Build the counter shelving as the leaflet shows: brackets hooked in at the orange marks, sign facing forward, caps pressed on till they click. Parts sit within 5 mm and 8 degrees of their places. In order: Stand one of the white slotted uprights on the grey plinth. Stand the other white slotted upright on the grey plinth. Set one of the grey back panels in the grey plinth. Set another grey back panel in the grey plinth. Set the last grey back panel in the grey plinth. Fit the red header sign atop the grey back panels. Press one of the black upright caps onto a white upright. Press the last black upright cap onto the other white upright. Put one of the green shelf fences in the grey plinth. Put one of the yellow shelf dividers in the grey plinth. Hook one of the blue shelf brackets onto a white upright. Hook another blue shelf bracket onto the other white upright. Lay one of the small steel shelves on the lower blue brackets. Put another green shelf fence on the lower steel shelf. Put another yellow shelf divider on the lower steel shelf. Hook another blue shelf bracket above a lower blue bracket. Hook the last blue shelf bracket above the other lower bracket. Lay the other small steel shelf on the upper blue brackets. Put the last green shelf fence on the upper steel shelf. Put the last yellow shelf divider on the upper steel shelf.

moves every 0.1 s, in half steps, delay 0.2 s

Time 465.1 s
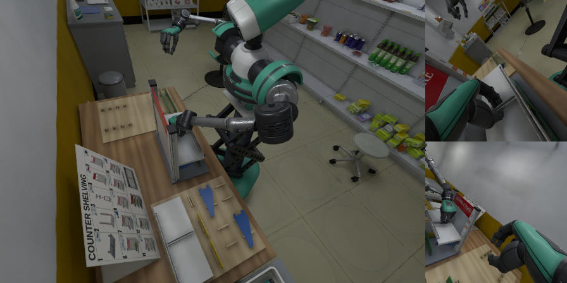C549 R453623512488585449452450428022t515528624i524566625m506565625r490541566l479539560e546610581 L476675412490599505539509408013t515467624i524439626m507439626r490457556l478458551e548589346

Lt500505500r501503504l501501505
Lr500501505l501501504
Ll501500504
hold
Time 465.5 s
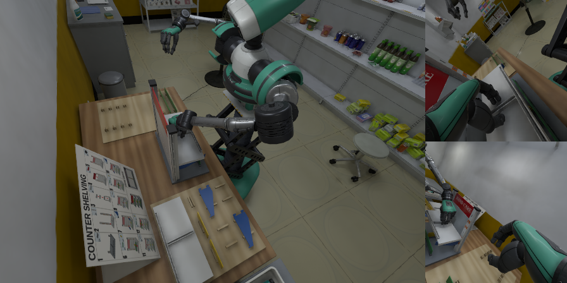C549 R453623512488585449452450428022t515528624i524566625m506565625r490541566l479539560e546610581 L476675412490599505539508408028t515475624i524432626m507432626r490460561l478461555e548589346

Lt501501500
Lr500500501
Lt501500500
R498502501t500502500i500497500m500497500 L500496500
R484516508504504499500t500505499i499498499m500498499e491514503 L502476499
R466534513505508496500t500502500i500498500m500498500e477514506 L500450500t500499501
